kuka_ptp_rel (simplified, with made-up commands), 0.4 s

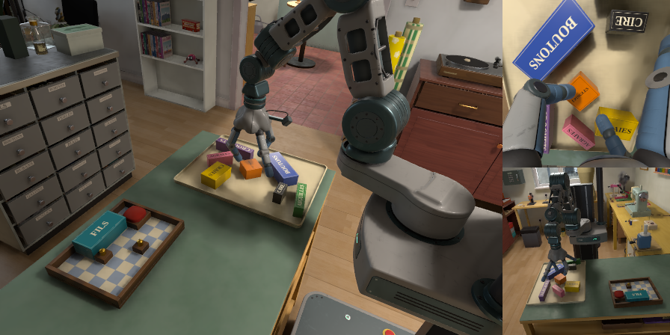R joints 20 -7 19 125 0 36 -62, 522 -125 84, -1 0 -100, 65 76 0, 51, tips 0 -35 158, 124 0 138, 0 35 158, -124 0 138. Torso joints 587. Base. Camera 229 616 605, 29 -76 -58, -91 -41 8

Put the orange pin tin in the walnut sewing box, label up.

PTP_REL {A1 0.86, A2 0.37, A3 2.20, A4 0.07, A5 -0.01, A6 -2.20, A7 -0.64}
GRIP(57.9)
